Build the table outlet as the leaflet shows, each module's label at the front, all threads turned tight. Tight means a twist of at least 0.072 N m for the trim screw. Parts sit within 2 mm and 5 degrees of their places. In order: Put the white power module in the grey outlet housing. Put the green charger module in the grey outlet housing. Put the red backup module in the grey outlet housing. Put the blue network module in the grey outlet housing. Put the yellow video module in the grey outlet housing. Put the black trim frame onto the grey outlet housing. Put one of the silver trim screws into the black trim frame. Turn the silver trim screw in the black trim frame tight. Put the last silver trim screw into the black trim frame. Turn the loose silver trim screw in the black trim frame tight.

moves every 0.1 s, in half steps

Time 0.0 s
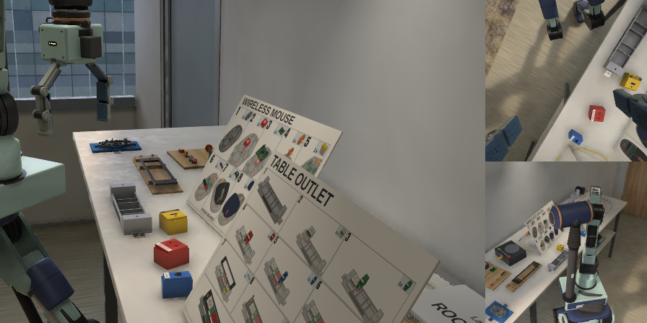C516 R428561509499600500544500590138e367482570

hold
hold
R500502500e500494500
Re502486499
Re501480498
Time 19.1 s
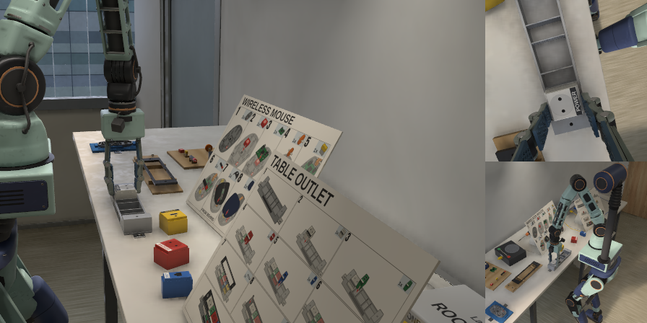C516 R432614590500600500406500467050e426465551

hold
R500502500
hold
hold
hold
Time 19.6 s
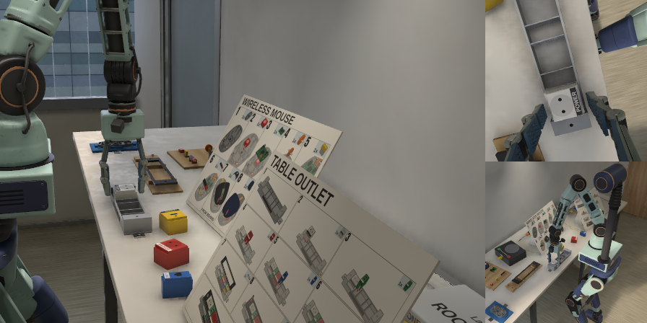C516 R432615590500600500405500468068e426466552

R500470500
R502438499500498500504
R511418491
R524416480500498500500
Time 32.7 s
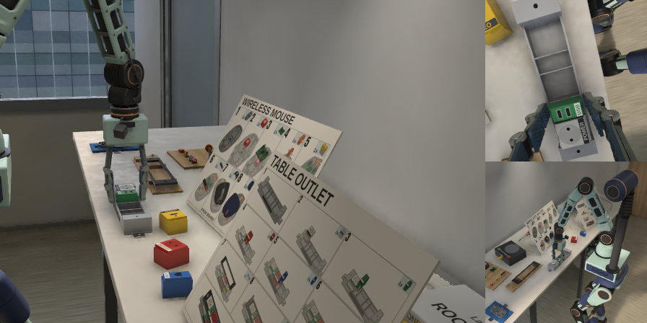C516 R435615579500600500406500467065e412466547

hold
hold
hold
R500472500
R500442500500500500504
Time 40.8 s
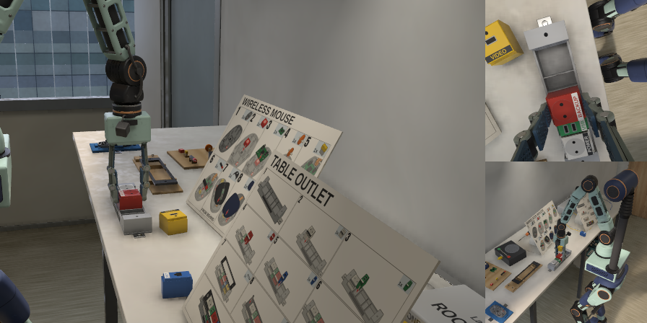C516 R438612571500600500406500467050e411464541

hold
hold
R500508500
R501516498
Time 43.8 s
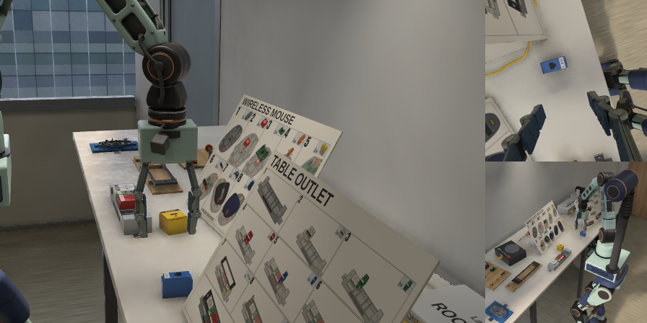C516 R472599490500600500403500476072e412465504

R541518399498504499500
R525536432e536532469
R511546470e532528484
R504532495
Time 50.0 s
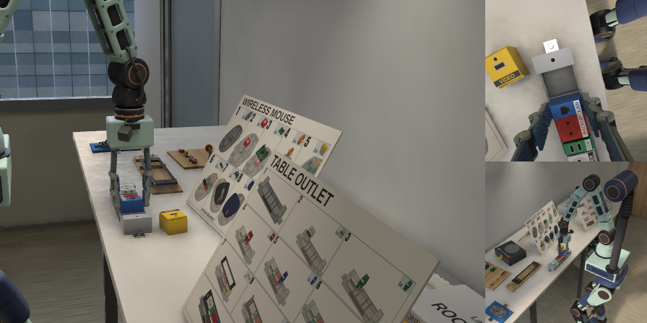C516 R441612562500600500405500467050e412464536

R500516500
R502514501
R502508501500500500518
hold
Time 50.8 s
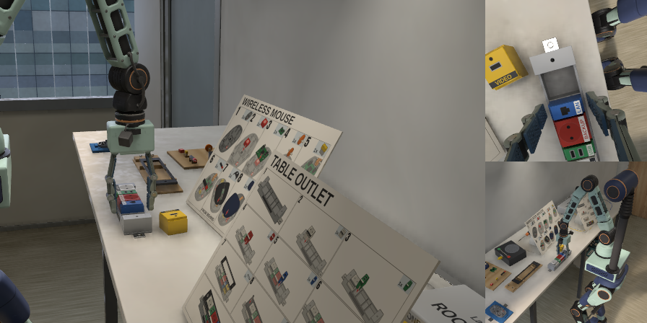C516 R441615562500600500406500467068e414465538

R500472500
R501442498500500500504
R506426495500506500500
R517432493500516500500
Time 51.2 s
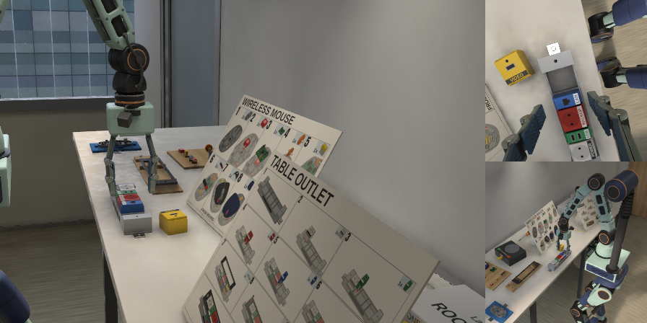C516 R442603561500600500404500470072e405461533

R527454487500538500500
R534478483499560502500
R540494479501572502500
R547500476500574500500
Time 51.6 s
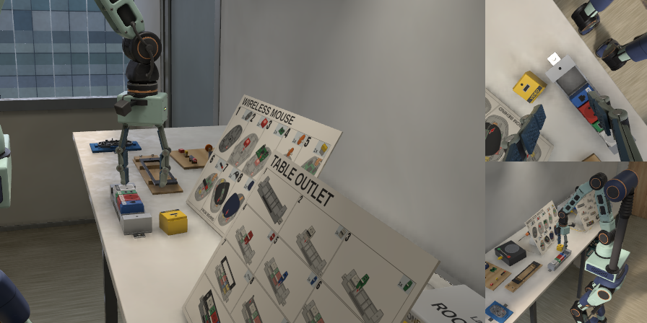C516 R450598557499600500401499515072e402459531

R545502474500574500500
R547504476500574500500
R547504475498572499500
R545504476499570498500
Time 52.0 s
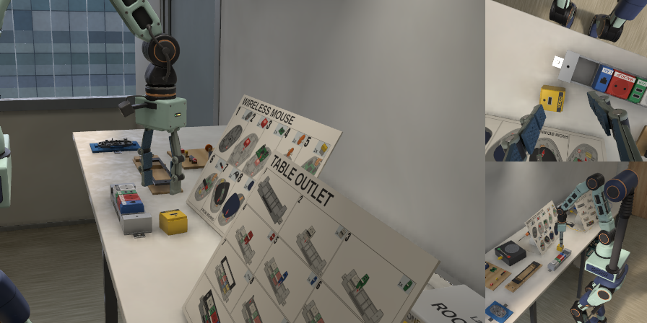C516 R460599552499600500424499565072e408461532

R538510478499568498500
R530520482501560498500
R522536488500536500500
R513544491
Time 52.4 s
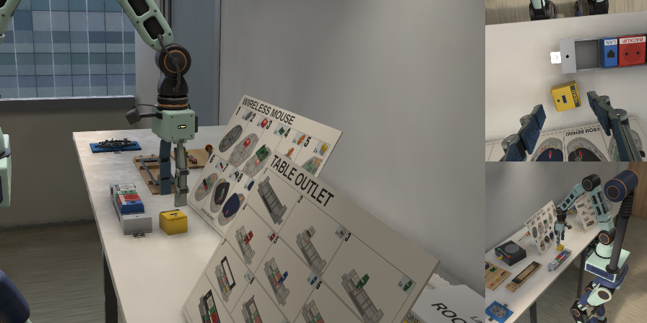C516 R466605549499600500451499587072e414465534

R507530498
R501510498
hold
R500500500
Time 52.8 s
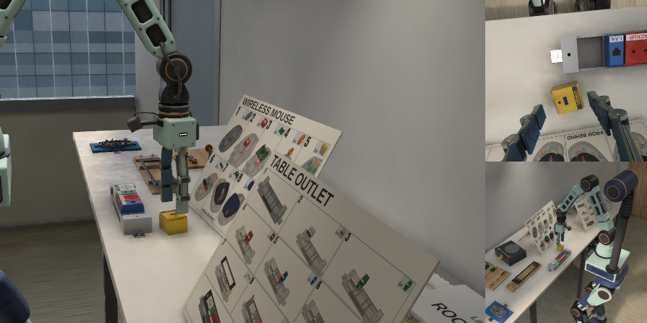C516 R467608549500600500451500587072e417467535

R500504500
R498518501
R495532503
R497536503
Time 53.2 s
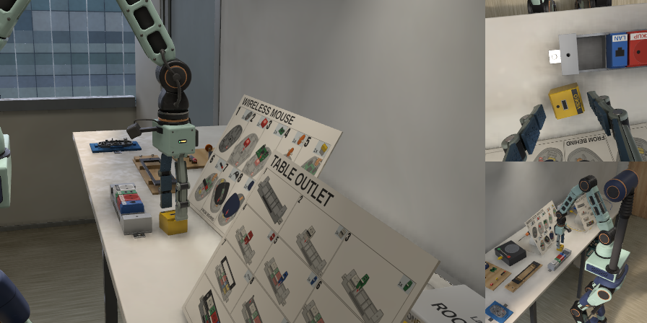C516 R466612549499600500451500587072e419468536

R498532501
R500518500
R500506500
hold
R500500500500500500460
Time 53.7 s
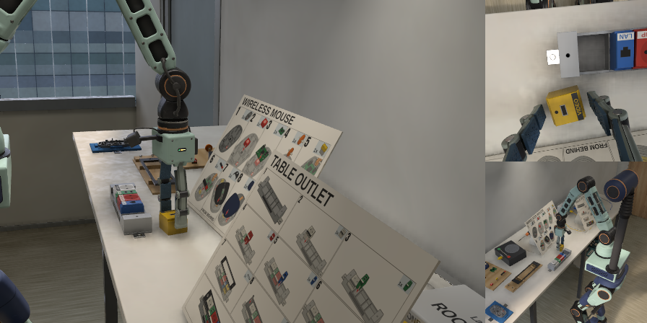C516 R466616549500600500451500587072e423471537

R500500500500500500460
R500500500500500500460
R500500500500500500460
R500500500500500500460
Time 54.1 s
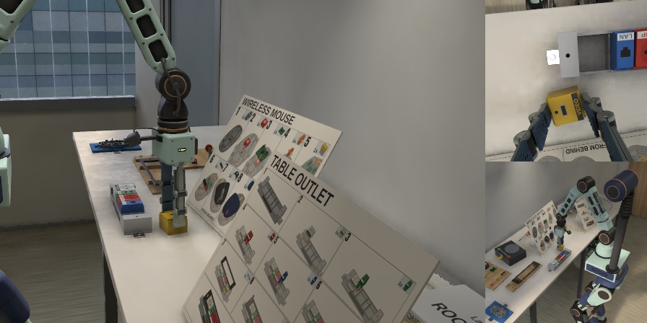C516 R466616549499600500451500587050e423471537

R500500500500500500490
R500500500500500500490
R500500500500500500490
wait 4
R500470500
R499440502
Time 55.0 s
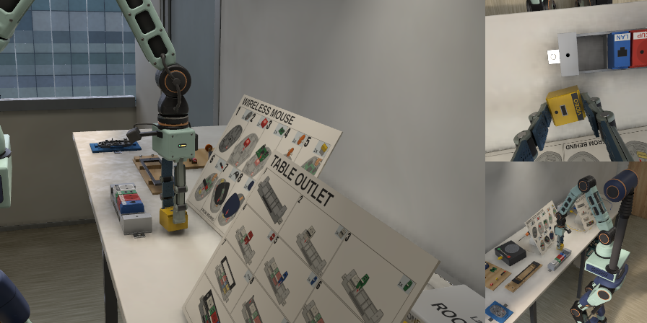C516 R466613549500600500451500587050e421469536

R493420502500498500500
R486422504500492500500
R478446504500468500500
R473476507499442502500
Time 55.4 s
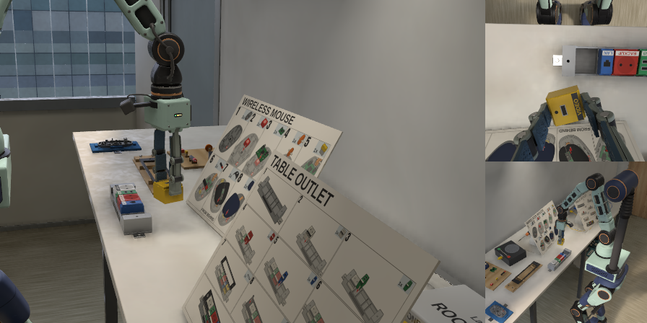C516 R462598550500600500437500578050e408462533

R469492505499428502500
R464498508500426500500
R462500507500426500500
R460502509499426502500
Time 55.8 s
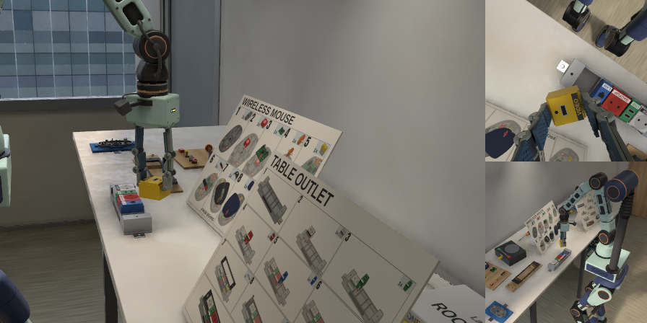C516 R455597551500600500405500532050e404460530

R462504509499428502500
R464504508500428500500
R469506505500430500500
R474510503499438502500
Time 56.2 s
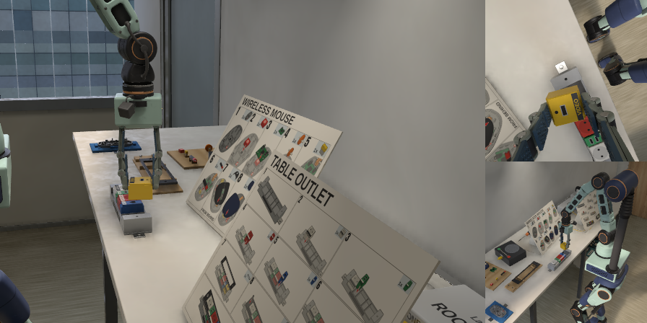C516 R448598553500600500401500486050e401458529

R478522504501460502500
R482532505502484501500
R491524503500496500500
R496508501
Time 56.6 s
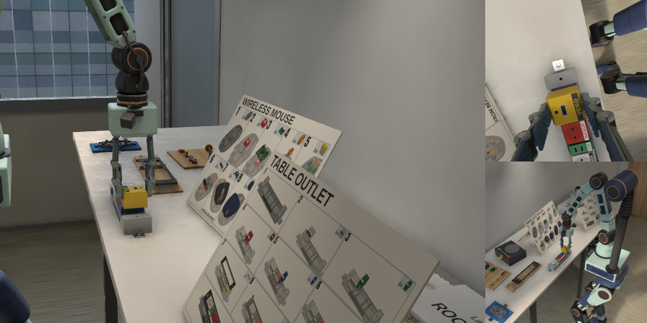C516 R444604554499600500406499467050e404460529

hold
hold
R500512500
R500524500
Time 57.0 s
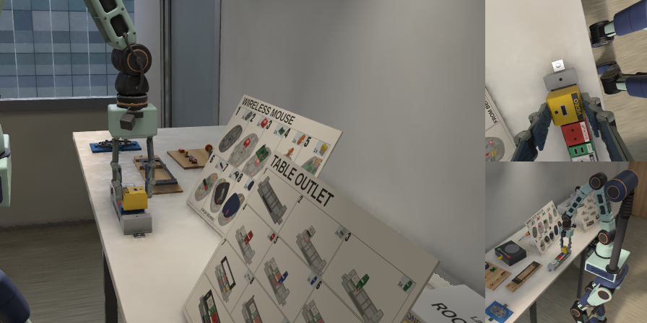C516 R444605554499600500406499467050e405460529

R500528500
R500526500501500498500
R501526498
R500524500
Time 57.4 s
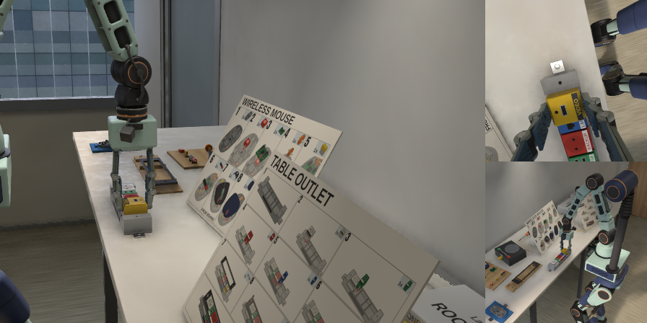C516 R444611553500600500405500467050e410463531

R500514500
R500504500
hold
hold
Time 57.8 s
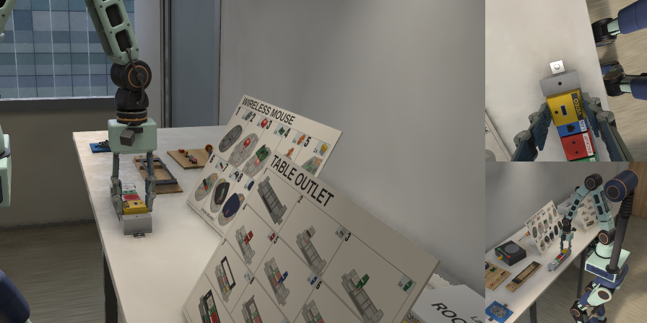C516 R444612554500600500405500467050e412464532

R500508500
R500516500
R500514500
R500508500500500500518
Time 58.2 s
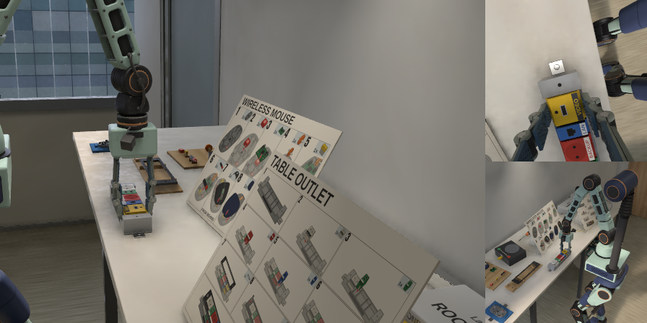C516 R444615554500600500405500467050e414465533

hold
hold
hold
hold
hold
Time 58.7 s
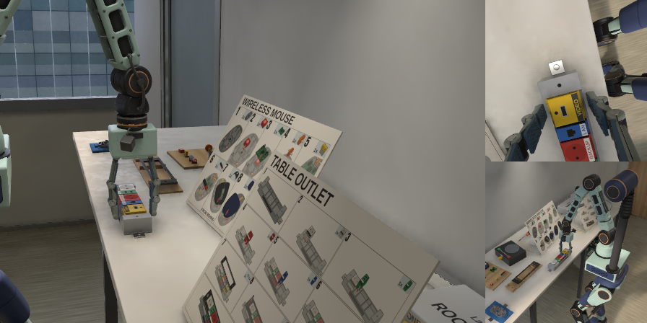C516 R444615554500600500405500467068e415465533

R500470500
R501440502500500500516
R500424515
R502426536
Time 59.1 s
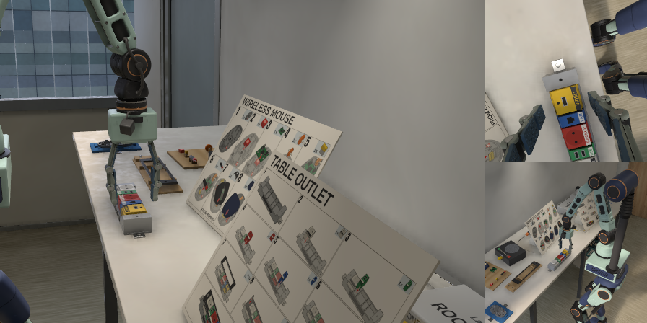C516 R444607554500600500405500468074e405460530

R503452572
R504484606
R507500623499498502500
R505502623
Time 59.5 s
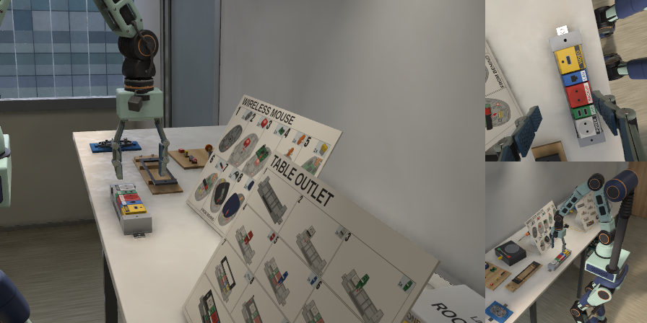C516 R445598575500600499406500467084e405461536

R504502620
R506504621
R507504621
R507502623
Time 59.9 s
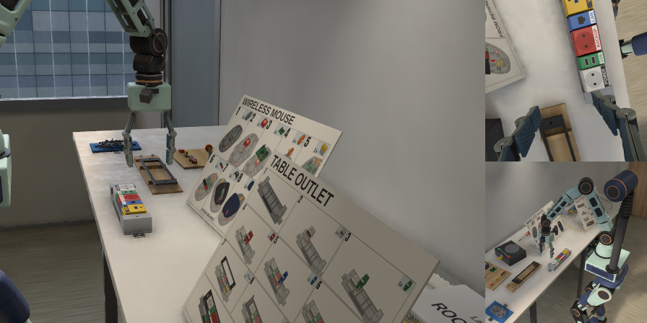C516 R446599601500600499406499467084e413467549

R506502621
R504506618502498499500
R505522602
R504540578
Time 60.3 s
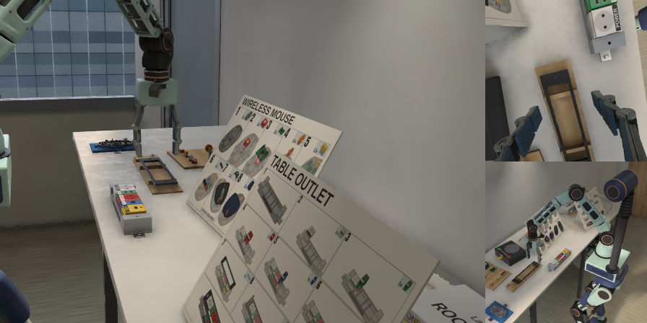C516 R447601626500600499406499466084e418477563

R503552545
R502552515
R501532498
hold
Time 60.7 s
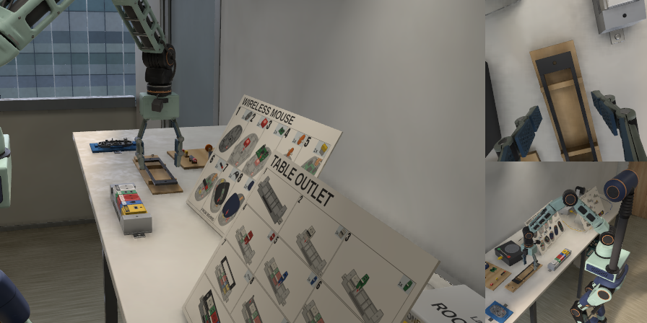C516 R447611632500600500406500466084e421484570

hold
hold
R497510516
R493520531500502500500
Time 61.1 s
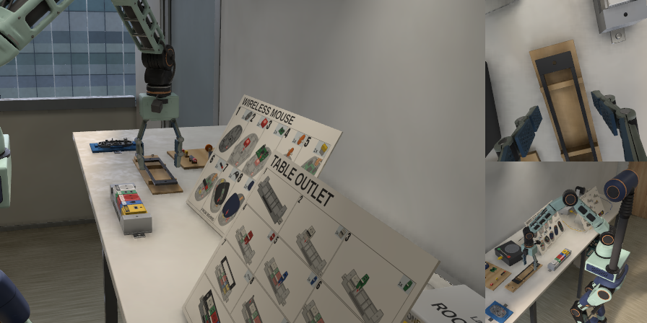C516 R447611633500600501406500466084e421484571

R493530529498502499500
R497530516
R498518506
hold
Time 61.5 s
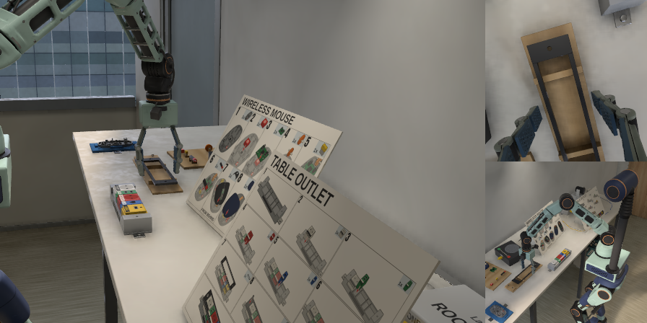C516 R446617637500600499405500467084e422489576

hold
R500500500500500500460
R500500500500500500460
R500500500500500500460
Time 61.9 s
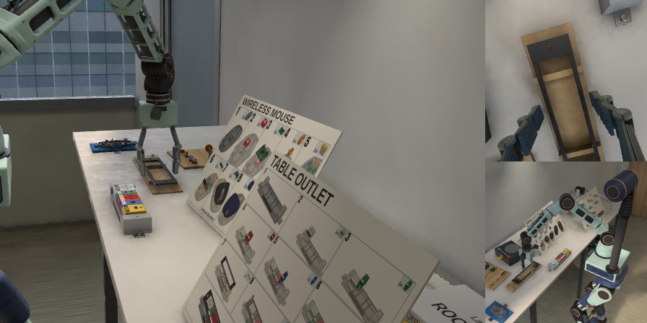C516 R446617637500600500405500467073e422489576

R500500500500500500460
R500500500500500500460
R500500500500500500490
R500500500500500500490
R500500500500500500490
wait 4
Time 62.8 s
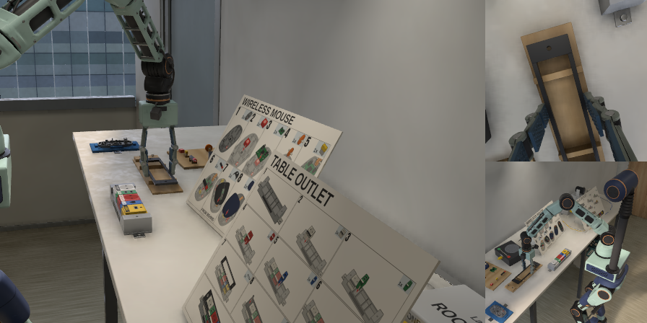C516 R446617637500600500405500467059e422489576

R500468500
R499436496
R498418480
R496424457
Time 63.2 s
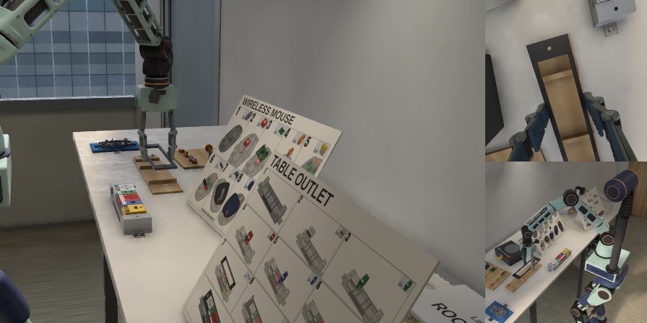C516 R446603634501600500405500467059e419483571

R494450421
R492482387
R490498372
R489498371499500502500
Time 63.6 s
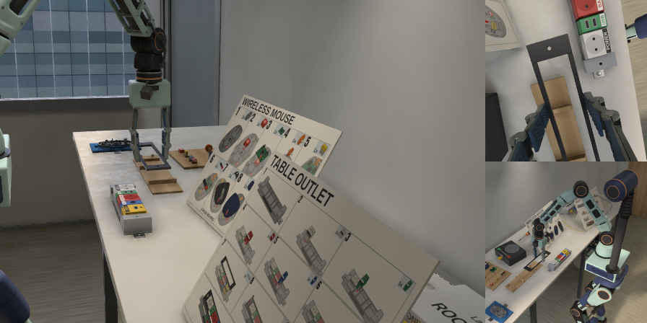C516 R444599610501600500406501467059e414470556

R489498371
R489500371
R490500372
R489500376
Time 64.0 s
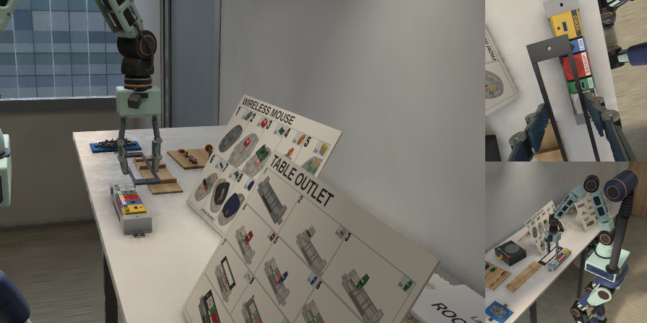C516 R442599582500600501406501467059e407462541

R490508388
R493520406
R496534443
R497542474
